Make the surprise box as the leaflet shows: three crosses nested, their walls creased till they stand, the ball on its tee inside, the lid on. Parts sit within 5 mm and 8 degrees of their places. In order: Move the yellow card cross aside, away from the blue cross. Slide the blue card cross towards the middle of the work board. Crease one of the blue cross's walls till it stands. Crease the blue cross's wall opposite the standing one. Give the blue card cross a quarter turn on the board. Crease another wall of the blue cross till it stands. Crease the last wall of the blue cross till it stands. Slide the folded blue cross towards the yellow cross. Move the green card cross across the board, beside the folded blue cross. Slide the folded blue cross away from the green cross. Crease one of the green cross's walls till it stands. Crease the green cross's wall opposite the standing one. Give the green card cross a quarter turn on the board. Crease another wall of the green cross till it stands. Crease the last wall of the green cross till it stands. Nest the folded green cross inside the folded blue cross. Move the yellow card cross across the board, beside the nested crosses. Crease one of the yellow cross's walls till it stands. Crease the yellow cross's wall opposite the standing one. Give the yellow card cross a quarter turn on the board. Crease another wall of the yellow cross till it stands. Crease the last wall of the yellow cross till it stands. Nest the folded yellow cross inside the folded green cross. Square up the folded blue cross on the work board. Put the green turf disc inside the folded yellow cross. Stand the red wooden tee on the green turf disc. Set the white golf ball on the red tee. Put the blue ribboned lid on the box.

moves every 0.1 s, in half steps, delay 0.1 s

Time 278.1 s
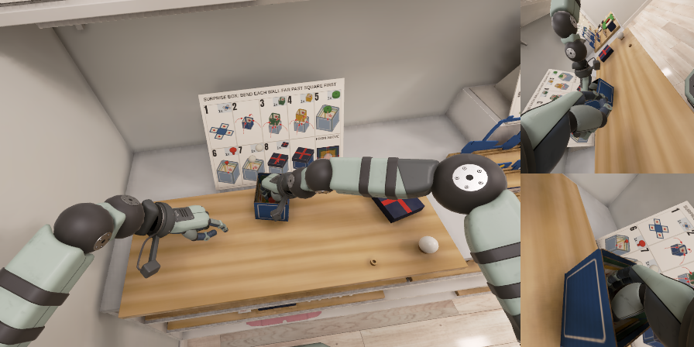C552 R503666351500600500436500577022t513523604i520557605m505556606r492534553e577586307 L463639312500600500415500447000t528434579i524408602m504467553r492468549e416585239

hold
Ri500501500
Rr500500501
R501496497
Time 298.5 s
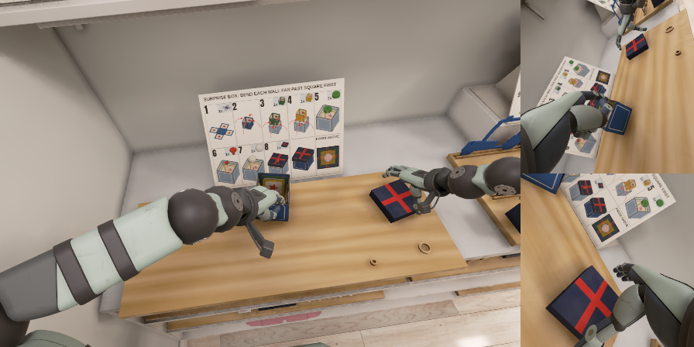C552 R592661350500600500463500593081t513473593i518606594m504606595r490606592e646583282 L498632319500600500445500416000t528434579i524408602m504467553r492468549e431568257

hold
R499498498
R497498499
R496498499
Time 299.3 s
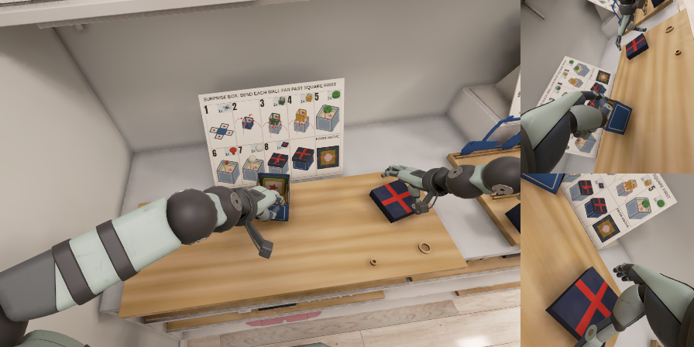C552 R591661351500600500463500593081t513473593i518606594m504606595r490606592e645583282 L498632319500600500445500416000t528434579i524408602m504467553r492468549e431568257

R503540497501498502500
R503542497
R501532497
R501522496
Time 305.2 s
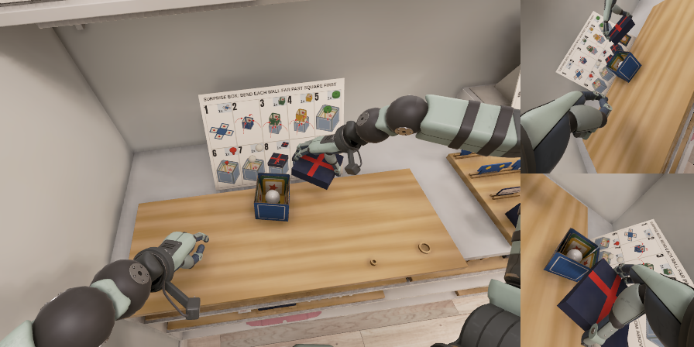C552 R532640361502600496413503549081t506487601i519602597m503601597r489601596e610575314 L462632295500600500481500402000t528434579i524408602m504467553r492468549e423568213

R448498548494444500500
R467496528498466501500
hold
hold
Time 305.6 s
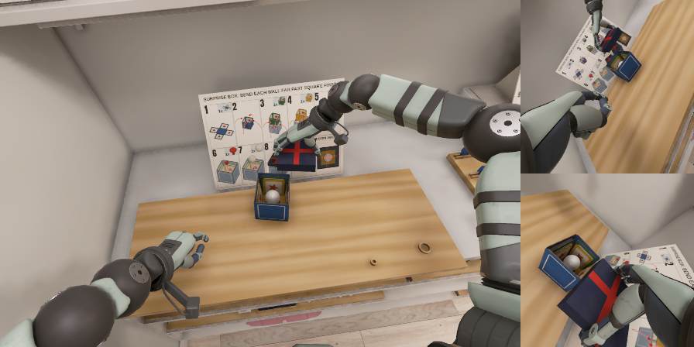C552 R521640371504600492401505512081t506487601i519602597m503601597r489601596e589575321 L461632295500600500480500402000t528434579i524408602m504467553r492468549e423568213

hold
R502498499500500500500
R500500500
R488500489497500497500
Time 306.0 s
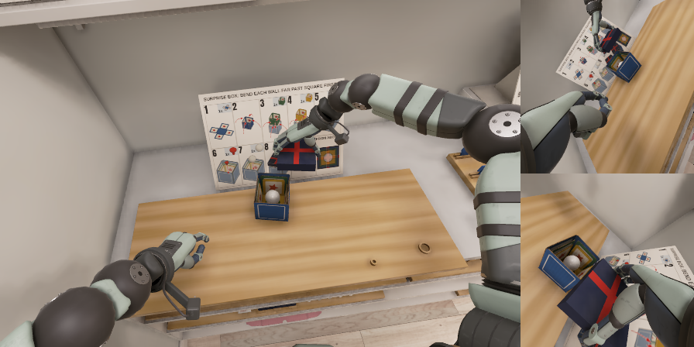C552 R522640371504600492401505512081t506487601i519602597m503601597r489601596e589575321 L462632295500600500480500402000t528434579i524408602m504467553r492468549e423568213

R468496473492500494500
R452492461489500493500
R447492458489500491500
R447494458489500491500
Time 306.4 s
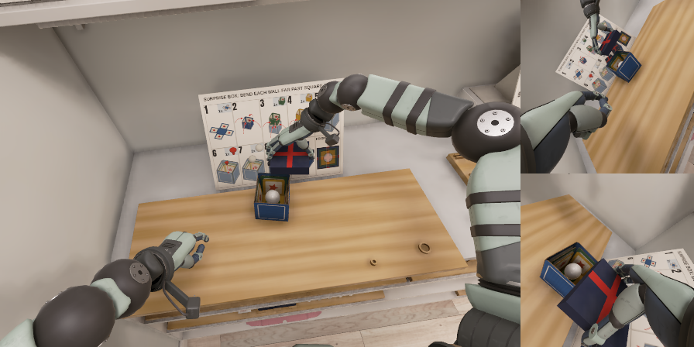C552 R514639365508599486401510511081t506487601i519602597m503601597r489601596e581574321 L462632295500600500481500402000t528434579i524408602m504467553r492468549e423568213

R447496460489500491500
R452500463489500491500
R455506464491500492500
R468512473494500496500
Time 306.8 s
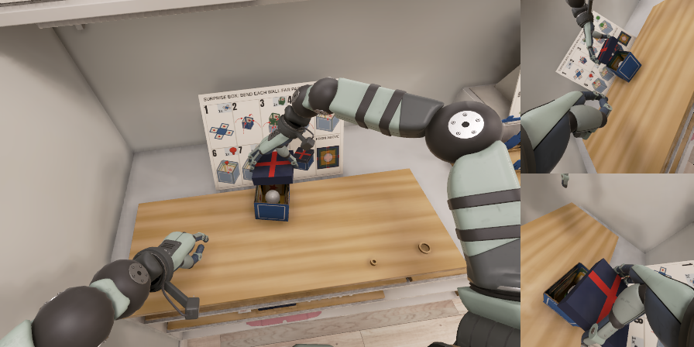C552 R503639357515596478402518510081t506487601i519602597m503601597r489601596e570573320 L461632295500600500481500402000t528434579i524408602m504467553r492468549e423568213

R487518485
R501520496
R506516498
R511510488
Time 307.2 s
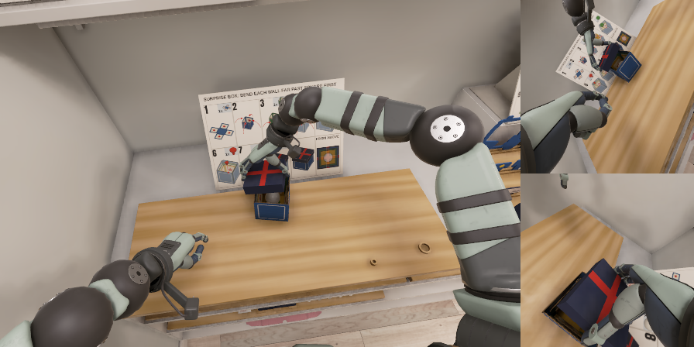C552 R500643354517596476402520510081t506487601i519602597m503601597r489601596e569575321 L461632295500600500480500402000t528434579i524408602m504467553r492468549e423568213

R522504470e531502505
R524506465506500504500
R519514475518498515500
R514522485526498521500
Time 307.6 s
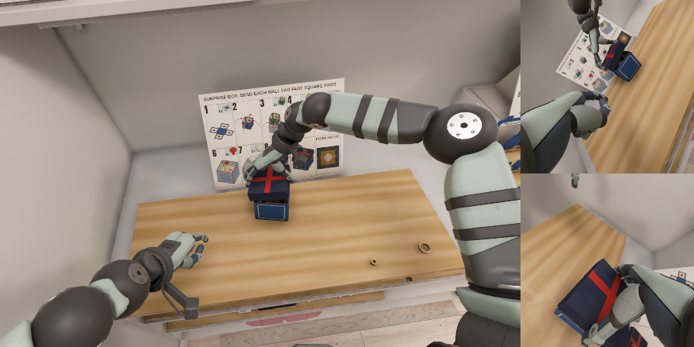C552 R504645349514597480402516510081t506487601i519602597m503601597r489601596e580575322 L461632295500600500480500402000t528434579i524408602m504467553r492468549e423568213

R510528491526500521500
R504522492518500517500
R503510495509500508500
hold
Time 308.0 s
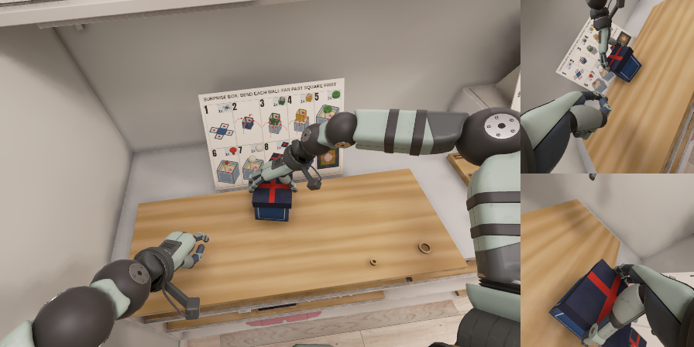C552 R505650348501600495401502511081t506487601i519602597m503601597r489601596e589578322 L462632295500600500480500402000t528434579i524408602m504467553r492468549e423568213

hold
hold
R500504500501500502500
R498512501503500503500
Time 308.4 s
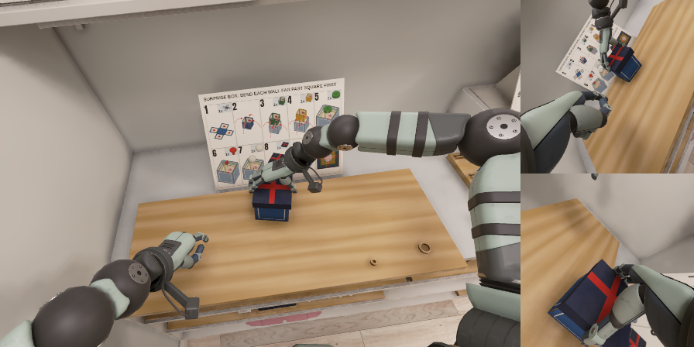C552 R505650348501600496401501511081t505487601i519602597m503601597r489601596e590579322 L461632295500600500481500402000t528434579i524408602m504467553r492468549e423568213

R498514501
R499510503
R500508500
R499506498
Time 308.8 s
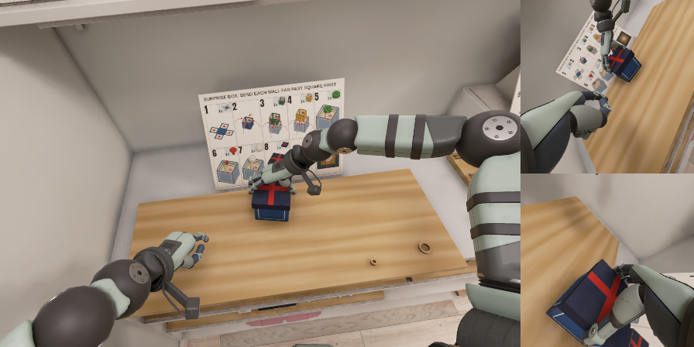C552 R504653349499600497401500511081t506487601i519602597m503601597r489601596e590580323 L461632295500600500480500402000t528434579i524408602m504467553r492468549e423568213

R501504497
R502504499
hold
hold
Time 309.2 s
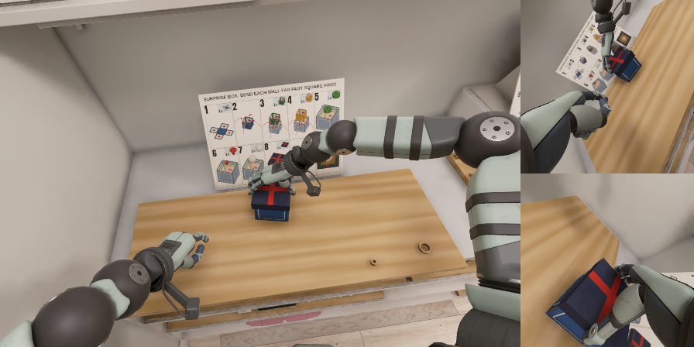C552 R504654349499600497401499511081t506487601i519602597m503601597r489601596e589580323 L461632295500600500480500402000t528434579i524408602m504467553r492468549e423568213

hold
Rt500503501i500499501m500499500r500498501
Rt499500500i500500501m500500501r500500501
Rt500499500i500500499m500501500r500501500
R501502497t499499499i500500499m500501499r500501499
Ri500501499m500501498
Rt499499499i500502499m500502498r500501498
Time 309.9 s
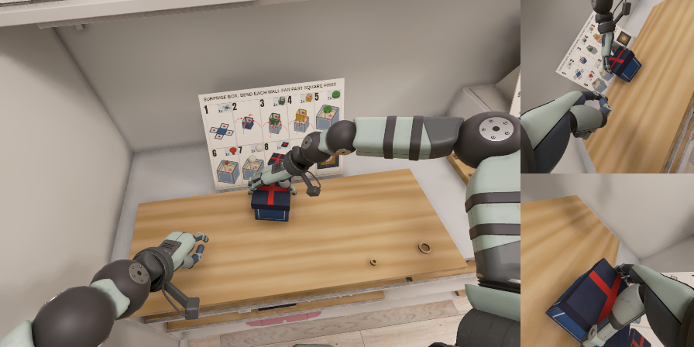C552 R504654349499600497401500511081t505484600i519603595m503602597r489602596e589580323 L461632295500600500481500402000t528434579i524408602m504467553r492468549e423568213

Rt498495497i500505496m500505496r500504496
Rt504487489i499506494m500507495r501509493
Rt507486488i499505495m500506496r501508493
Rt507490492m500504498
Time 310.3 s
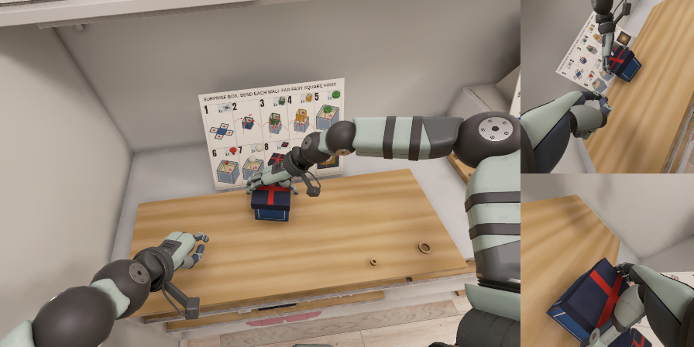C552 R504654349500600497401500511081t505476594i518610590m503608592r489610589e589581323 L461632295500600500480500402000t528434579i524408602m504467553r492468549e423568213

Rm500502499r500502498
hold
Rt502499499
Rt501499500
hold
Ri500499500
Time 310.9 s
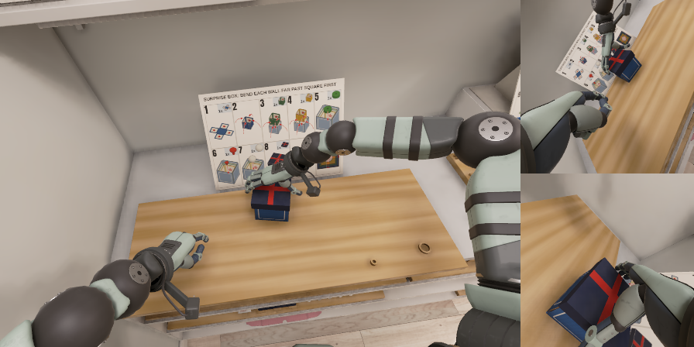C552 R504654349499600497401500511081t512469589i518611589m503610591r489612587e589580323 L461632295500600500480500402000t528434579i524408602m504467553r492468549e423568213

hold
hold
R501486497
R501470497
R505438496500502500500
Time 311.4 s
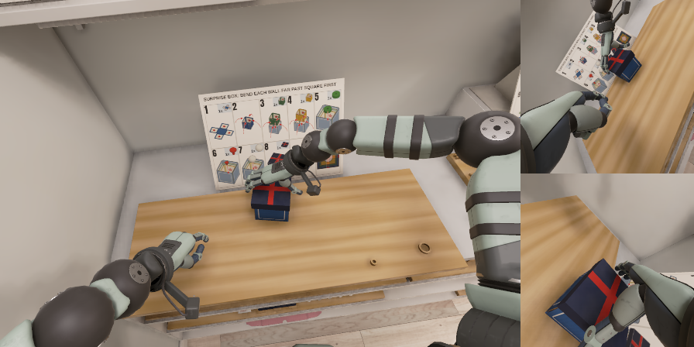C552 R504651349499600497401500511081t512469589i518610589m503610591r489612587e590579322 L461632295500600500480500402000t528434579i524408602m504467553r492468549e423568213

R514412491500504500500e518468484
R536410476500508500500
R560428459502514499500
R576444450502516499500
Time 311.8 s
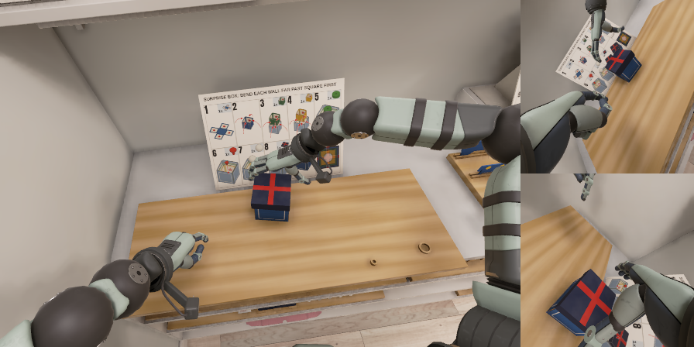C552 R511634344499600498402500518081t512469589i518610589m503610591r489612587e600572317 L461632295500600500480500402000t528434579i524408602m504467553r492468549e423568213

R584456448502518499500
R586462447501520497500
R578466449501518497500
R548478467
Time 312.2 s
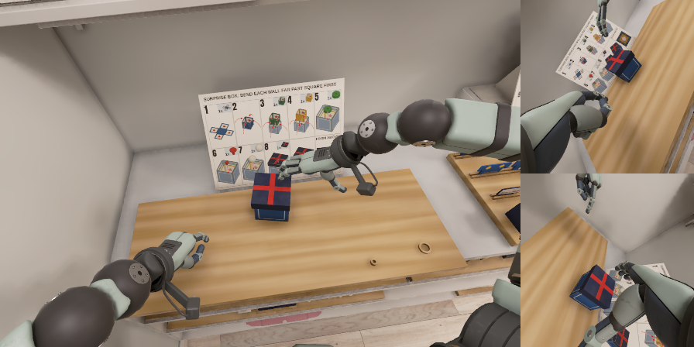C552 R527626335500600500405500530081t512469589i518610589m503610591r489612587e614571309 L462632295500600500480500402000t528434579i524408602m504467553r492468549e423568213

R517492488
hold
hold
hold
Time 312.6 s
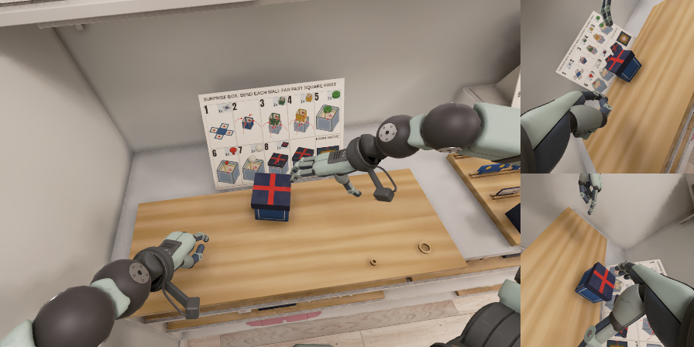C552 R531625332500600500405500532081t512469589i518610589m503610591r489612587e620573306 L461632295500600500481500402000t528434579i524408602m504467553r492468549e423568213

R501498496
hold
R501498496
R501498496500502500500
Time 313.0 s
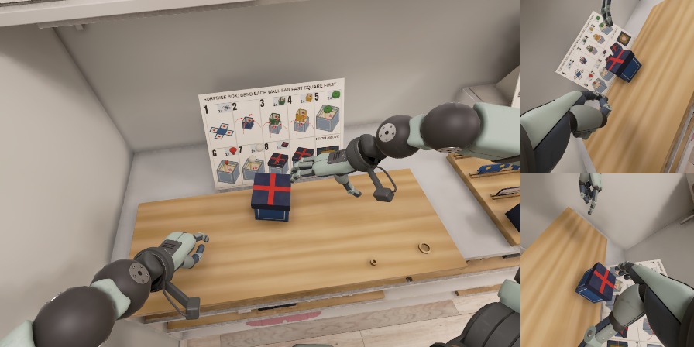C552 R532624332500600500405500532081t512469589i518610589m503610591r489612587e620572306 L462632295500600500480500402000t528434579i524408602m504467553r492468549e423568213

hold
hold
hold
hold
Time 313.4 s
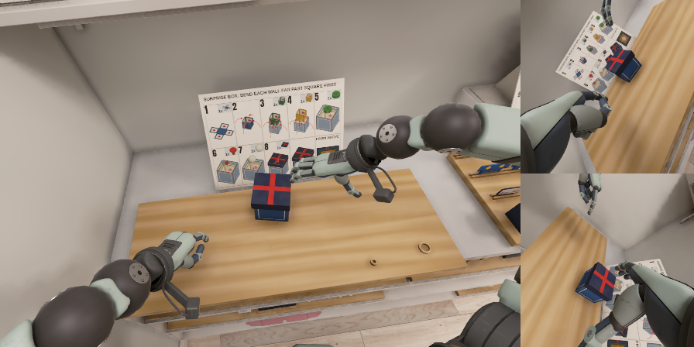C552 R532624332500600500405500533081t512469589i518610589m503610591r489612587e620572306 L461632295500600500481500402000t528434579i524408602m504467553r492468549e423568213

hold
hold
hold
hold
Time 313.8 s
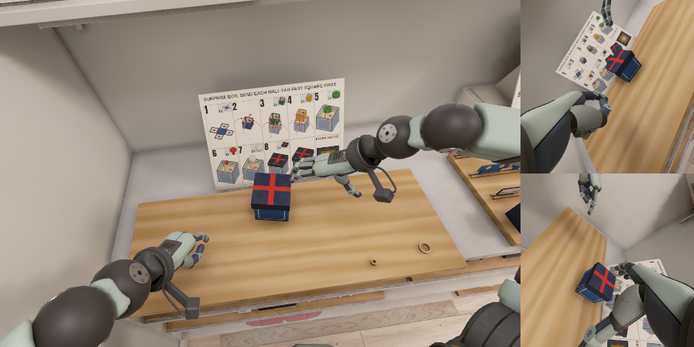C552 R532624332500600500405500533081t512469589i518610589m503610591r489612587e620572306 L461632295500600500480500402000t528434579i524408602m504467553r492468549e423568213

hold
hold
hold
hold
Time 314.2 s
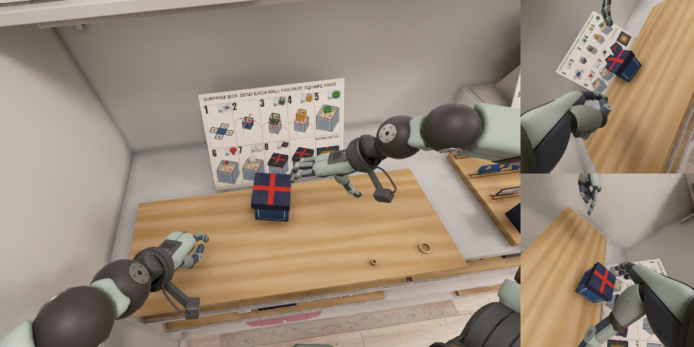C552 R532624332500600500405500533081t512469589i518610589m503610591r489612587e620572306 L462632295500600500480500402000t528434579i524408602m504467553r492468549e423568213

done
